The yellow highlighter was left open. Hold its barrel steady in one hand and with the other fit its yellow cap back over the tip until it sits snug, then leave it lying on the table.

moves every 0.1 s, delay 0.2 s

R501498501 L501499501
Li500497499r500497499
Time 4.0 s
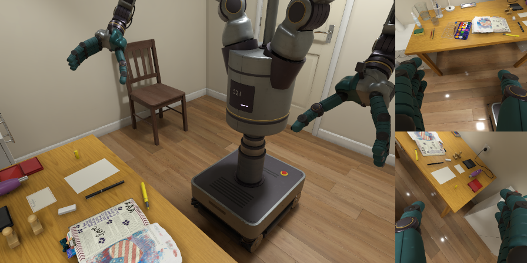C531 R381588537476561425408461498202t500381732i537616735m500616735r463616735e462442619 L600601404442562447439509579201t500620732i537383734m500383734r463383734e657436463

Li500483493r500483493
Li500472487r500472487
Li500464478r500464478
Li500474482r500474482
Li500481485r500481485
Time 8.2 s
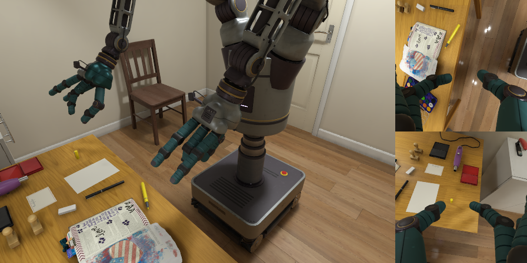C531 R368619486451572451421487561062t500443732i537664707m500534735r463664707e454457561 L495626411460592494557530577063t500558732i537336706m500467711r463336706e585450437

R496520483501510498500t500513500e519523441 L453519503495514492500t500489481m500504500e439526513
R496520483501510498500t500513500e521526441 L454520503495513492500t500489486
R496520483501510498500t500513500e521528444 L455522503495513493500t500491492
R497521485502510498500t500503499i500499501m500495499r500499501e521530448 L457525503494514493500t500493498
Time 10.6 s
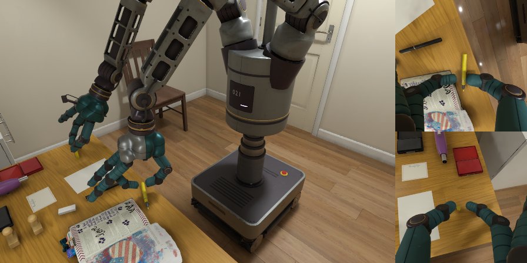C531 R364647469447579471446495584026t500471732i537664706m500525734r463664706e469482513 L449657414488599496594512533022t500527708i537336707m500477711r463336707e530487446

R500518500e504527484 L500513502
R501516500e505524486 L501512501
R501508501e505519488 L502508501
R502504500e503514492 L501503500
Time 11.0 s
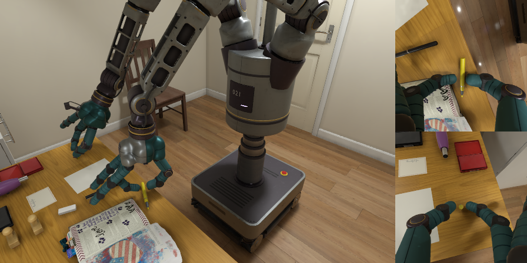C531 R365655469447579470445495584026t500471732i537664706m500525734r463664706e472490508 L449663416490599497594511532022t500527708i537336707m500477711r463336707e528491447

Re502509495
hold
hold
hold
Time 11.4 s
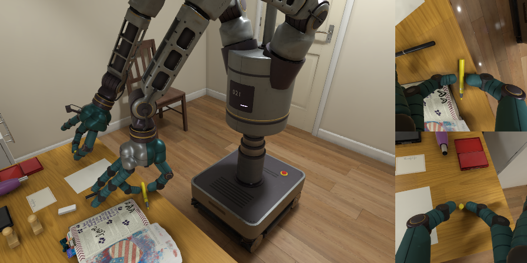C531 R365657469447579470445494584026t500471732i537664706m500525734r463664706e474494505 L449665416489599497594511532022t500527708i537336707m500477711r463336707e527493446

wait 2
R501498501 L500498501
R501497502
hold
R501497500 L501498501
hold
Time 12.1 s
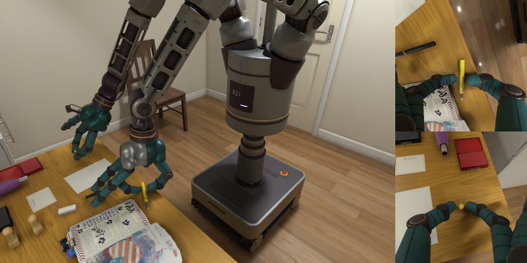C531 R365657469446579470445494584026t500471732i537664706m500525734r463664706e474494504 L449664416489599497594511532022t500527708i537336707m500477711r463336707e527493447

hold
R501498501 L501499500
L501501501499500501500
L501503501
L502503501
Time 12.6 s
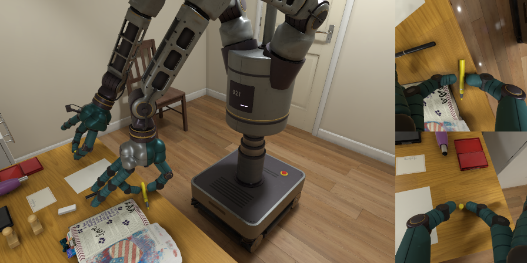C531 R366657469446579470445494584026t500471732i537664706m500525734r463664706e474494504 L449665416489599496594511532022t500527708i537336707m500477711r463336707e527493447

L501503500
L501498500
hold
hold
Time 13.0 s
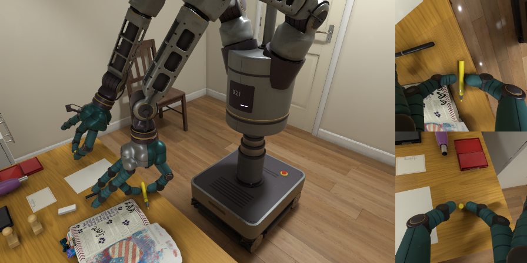C531 R366657469446579470445494584026t500471732i537664706m500525734r463664706e474494504 L449666416489599496594512532021t500526707i537336707m500477711r463336707e527494447

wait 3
Rt500501500m500499500 Lt500499501m500502500
Rt500505500m500496500 Lt500495501m500505500
Re500506498 L501499501m500505500
Rt500505500m500496500 Lt500495500m500505500
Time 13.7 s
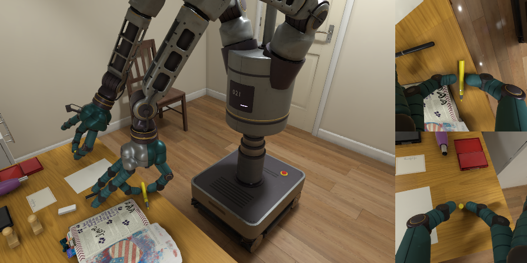C531 R366657469446579470445494584025t500472732i537664706m500525734r463664706e474494504 L449666416489599496594512532020t500526708i537336707m500478711r463336707e527493447

Rt500505500m500496500 Lt500496500m500505500
Rt500504500m500496500 Lt500497500m500505500
Rt500504500m500495500 Lt500496500m500505500
Rt500505500m500495500 Lt500500499m500500499
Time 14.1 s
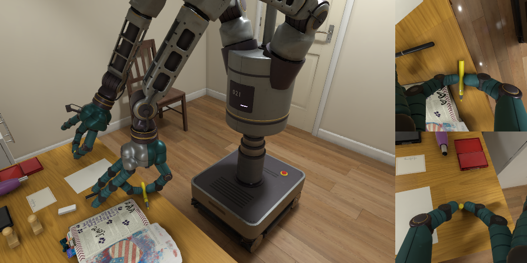C531 R366657469446579470445494584013t500478732i537664706m500520734r463664706e475494504 L449666416489599496594512532007t500520708i537336707m500484711r463336707e527493447

Rt500502499i500498501m500497498r500498501 Lt500499498i500502502m500504497r500502502
Ri500495505m500497498r500495505 L501499500i500506505r500506505
Ri500491507r500491507 Lt500498499i500508507m500505498r500508507
R501494501i500490508r500490508 L501494500i500508506r500508506
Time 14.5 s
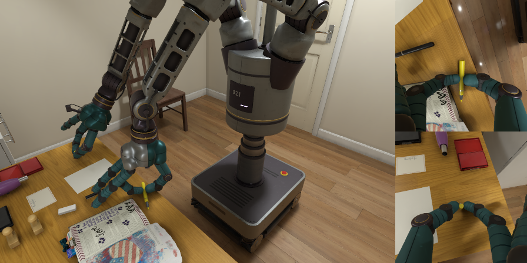C531 R366657469446579470445494584010t500480732i537662708m500518735r463662708e475494504 L449666416489599496594512532005t500519707i537337708m500486710r463337708e527493447

R501489500t500502499i500491507m500496499r500491507 L500489501i500506504r500506504
R501482500499499499500i500491506r500491506 L498481503498503501500t500497499i500504503r500504503
R502477499499497496500 L495476505496508501500i500503502m500505498r500503502
R502474500498495494500 L491473507493512501500t500496498i500504503r500504503
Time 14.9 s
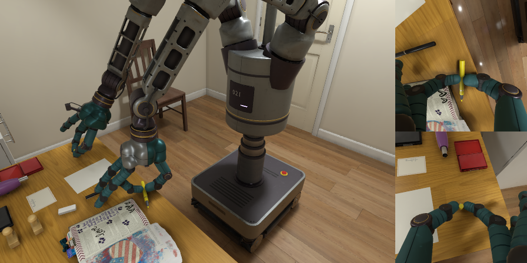C531 R366654469447579470445495583010t500479731i537652717m500518734r463652717e476493504 L449664416488599496594513532004t500519707i537347715m500487710r463347715e527492447

R501472499497493493500 L489474509491515501500i500505504m500506497r500505504
R502474497497492492500i500499501r500499501 L488477510491515501500t500495498i500505504m500507497r500505504
R502476496497493492500 L488481510492513501500i500505503m500508496r500505503
R502478496497494493500 L489484508492512501500t500494497i500505503r500504503
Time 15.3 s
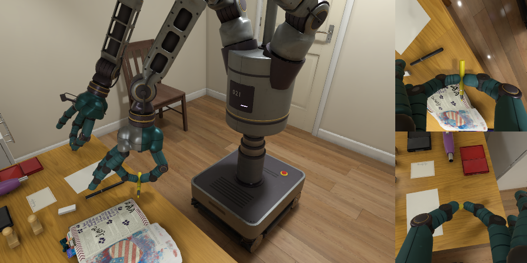C531 R366644468454581465440500580010t500479731i537646720m500518734r463646720e467480518 L444653419484598488598518512004t500519708i537351719m500487710r463351719e526482453

R504481496497494494500 L490486508493511501500t500493496i500504502m500509495r500504502
R505481495496494494500 L490487508494509501500i500504502m500510495r500504503
R505482495496494494500e454516584 L490487507494509501500i500504503m500511495r500504503
R503480495496494494500e459523580 L489487508493510501500t500492496i500504503m500512494r500504502
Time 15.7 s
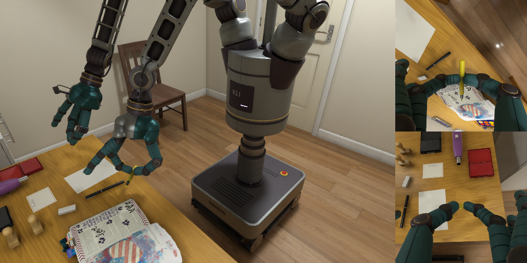C531 R367636466463584460434507575010t500479731i537645721m500518734r463645721e452472542 L439647422479596481598519492004t500519708i537357722m500487710r463357723e523476462

R507479493496493493500e463530575 L488486509493511501500
R506478493496493493500e470533566 L487487511493512501500t500491495i500504502m500513493r500504502
R508477491495493493500 L483485511491514502500i500505502r500504502
R510476488494492492500 L482485512490516502500t500490494i500505502m500514492r500505503
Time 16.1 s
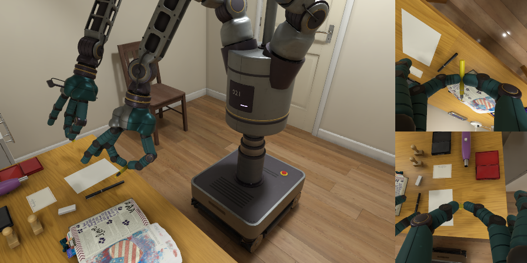C531 R368628464472585455430514570010t500479731i537645721m500518734r463645721e439476569 L433642425475594476595519475003t500519708i537362725m500487711r463362725e520472471

R510476486494491492500 L484487512490516502500i500504502m500515492r500505503
R510478486495492491500 L488491509490516502500i500504502m500515491r500505503
R512480483495492491500 L492495507490516502500t500489494i500504502m500516491r500505502
R514481482495492492500 L496497504489516503500t500489493i500505502m500517490r500505502
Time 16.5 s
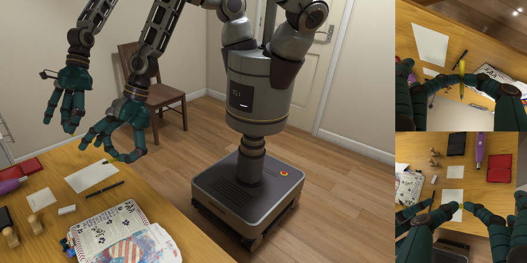C531 R371618459485585449425524562010t500479731i537645721m500518734r463645721e432485586 L425637430465589471585517450003t500519708i537368728m500487711r463368729e515468484

R515483482495492492500 L500497503489516503500
R516485482495492492500 L502497501489516502500i500504502r500503501
R517488480495493492500 L502499500489516502500
R518491478496493493500 L502501499489516502500
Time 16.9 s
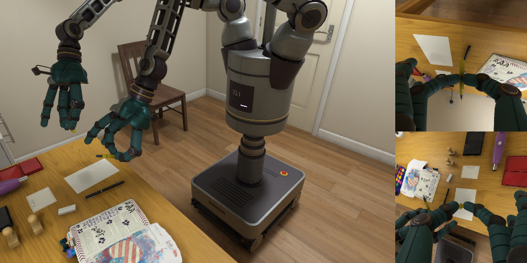C531 R377611452501583444422536552010t500479731i537645721m500518734r463645721e428496591 L423636431455583469569511429003t500519708i537373730m500487711r463373731e507471505

R519493478496493493500 L502500499489516503500
R519494478496493493500 L502499499489516503500
R519496479496493493500e496537484 L503500499488515503500
R519498480496493493500 L502500499488515503500
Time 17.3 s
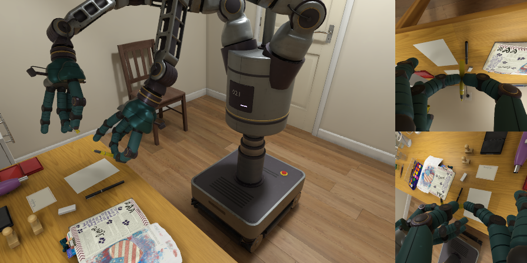C531 R384608443516579441422547542010t500479731i537645721m500518734r463645721e425506588 L423636431444578471548502413003t500519708i537375732m500487711r463375731e500482523

R518500480496493493500 L502501499489516503500
R518501479496493493500 L503501499490516503500
R517501481496493493500 L503501498492512502500
R513501486496494493500e504534473 L503500499494508502500e496515500
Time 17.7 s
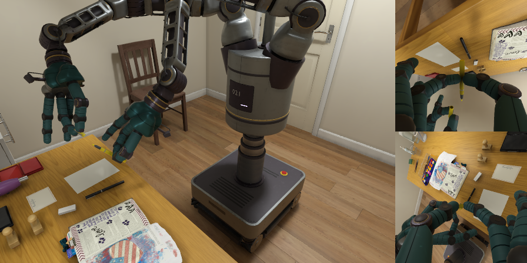C531 R392607435530574440424557531010t500479731i537645721m500518734r463645721e424518581 L423635431435572474526488404003t500519708i537375732m500487711r463375731e496494533

R509500491497495495500e504530477 Le497514500
R507500495498497497500e503522482 L502500500499501501500
R504499497499499498500 L501500500
hold
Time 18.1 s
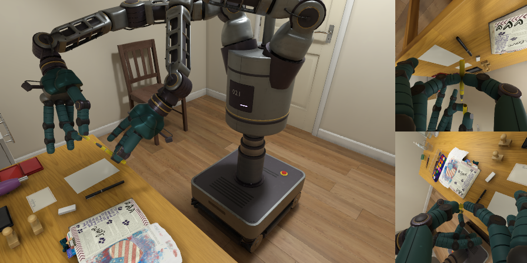C531 R397608430542568440427565522010t500479731i537645721m500518734r463645721e426530572 L423636431431569476516482403003t500519708i537375732m500487711r463375731e494501534

hold
hold
hold
hold
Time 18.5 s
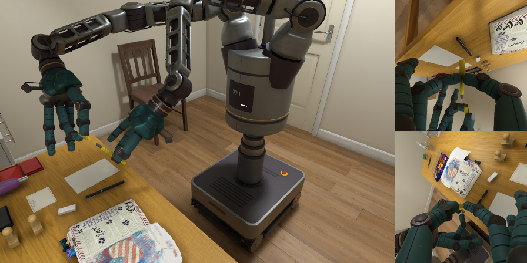C531 R397609429544567440428566521010t500479731i537645721m500518734r463645721e426533570 L423636431431569476516482403003t500519708i537375732m500487711r463375731e494502535

R501499502
R500500503
R499501505
R500503507
R501504506
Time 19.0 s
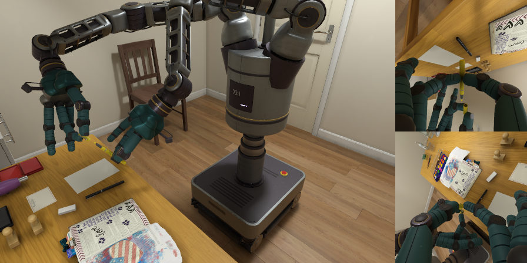C531 R397609430543567440428566521010t500479731i537645721m500518734r463645721e426533570 L423636431431569476516482403003t500519708i537375732m500487711r463375731e494502535

R503503504
R504501502
R504500501
hold
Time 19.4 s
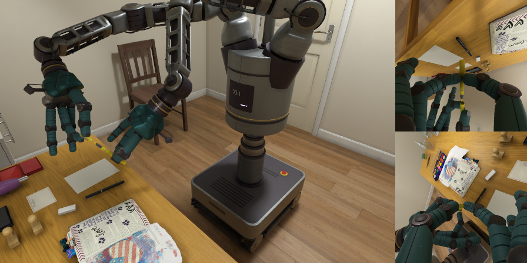C531 R397611432543567440428566521010t500479731i537645721m500518734r463645721e426534573 L423636431431569476516482403003t500519708i537375732m500487711r463375731e494502535

R502499500500499500500
hold
R502498500
hold
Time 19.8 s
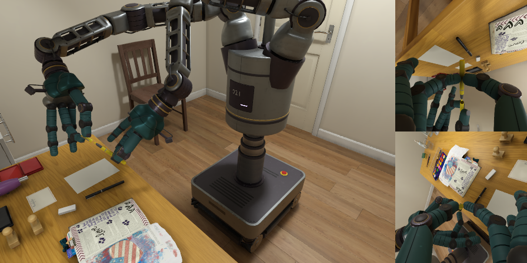C531 R397612432544567440428566521010t500479731i537645721m500518734r463645721e426534573 L423636431431569476516482403003t500519708i537375732m500487711r463375731e494502535

hold
hold
R502497500
hold
hold
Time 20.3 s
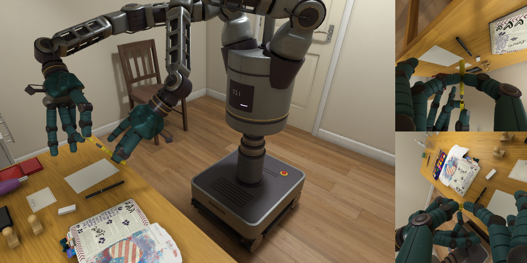C531 R397612432544567440428566521010t500479731i537645721m500518734r463645721e426534573 L423636431431569476516482403003t500519708i537375732m500487711r463375731e494502535

R502498500
hold
R503499500t500505498i500501500m500491496r500501500
R504501500t500510496i500497502m500483493r500497502
R505502500t500515494i500492505m500477489r500492505
R506503500i500490506m500478490r500491506
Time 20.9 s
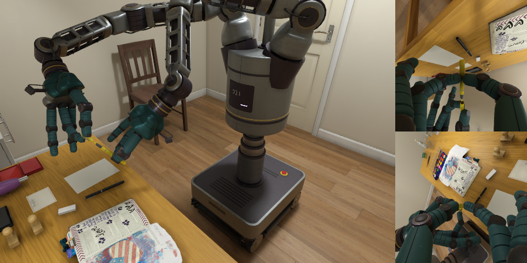C531 R397612432544567440428566521010t500480731i537646721m500517734r463646721e426534573 L423636431431569476516482403003t500519708i537375732m500487711r463375731e494502535

R506502501i500489506r500490506
R506502501i500491505r500492504
R505502501i500492504
R506502500i500493503r500495502
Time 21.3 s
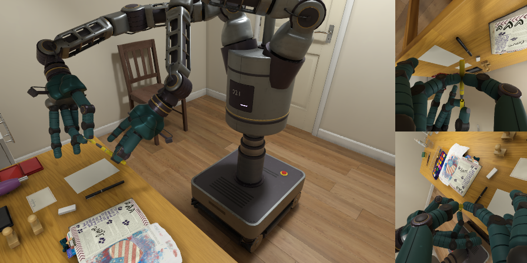C531 R399614432544567440428566520007t500480731i537636727m500516733r463637727e426535574 L423636431431569476516482403003t500519708i537375732m500487711r463375731e494502535

R506502500r500494503
R506502500
R505502500i500498501r500496502 Lt500488492i500501501m500516491r500501501
R506502500
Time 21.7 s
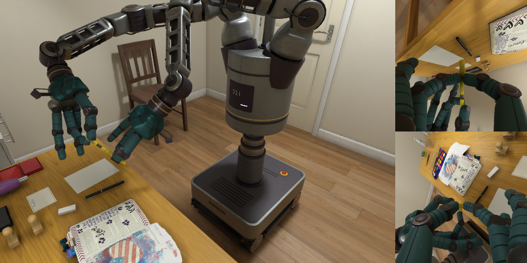C531 R401615432544567440428566520007t500480731i537626731m500516733r463629730e425536575 L423636431431569476516482403003t500519708i537375732m500487711r463375731e494502535

R506502500
R506502500
R505501500
R505502500
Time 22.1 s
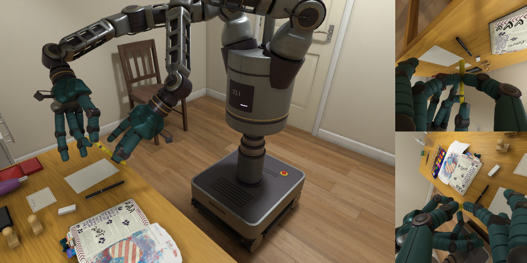C531 R403617432544567440428566521007t500480731i537625732m500516733r463625732e425536576 L423636431431569476516482403003t500519708i537376732m500487711r463376732e494502535

R506502500
R507502500
R507502500
R507503500
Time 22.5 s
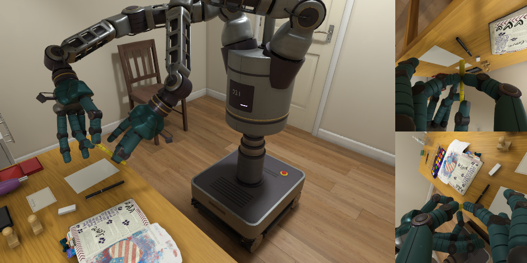C531 R404619432544567440428566521007t500481731i537624732m500516733r463625732e425537577 L424636431432569476516482403003t500519708i537376732m500487711r463376732e494502535

R508504500
R508505500
R501498500500500500500 L501498500500500500500
hold
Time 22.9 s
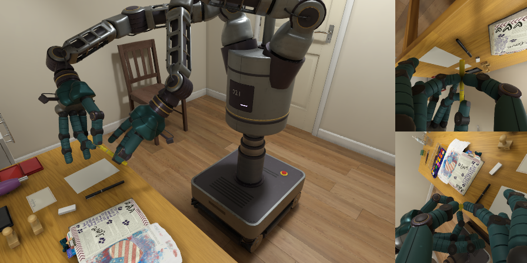C531 R405620432543567440427566521007t500481731i537624732m500516733r463625732e425537578 L424637431432569476516482403003t500519708i537376732m500487711r463376732e494502534

hold
hold
hold
hold
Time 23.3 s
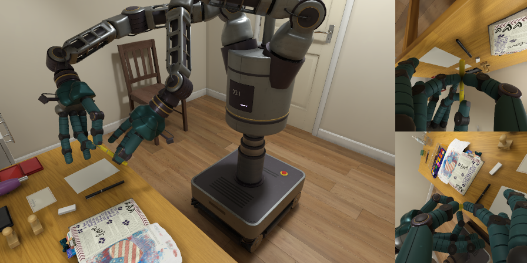C531 R405620432544567440428566521007t500481731i537624732m500516733r463625732e425538578 L424637431432569476516482403003t500519708i537376732m500487711r463376732e494502534

R501497500
R500497500
R500497500
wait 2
Li500490495r500489494
Li500489494
Li500489494r500489494
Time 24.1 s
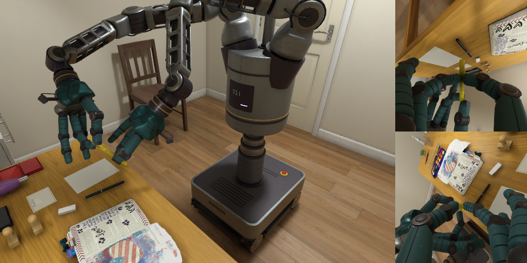C531 R405620432544567440428566520007t500481731i537624732m500516733r463625732e425538577 L424637431432569476516482403003t500519708i537376732m500487711r463376732e494502534

Li500489494r500489494
Li500489494r500489494
Li500489493r500489493
Li500490493r500490493
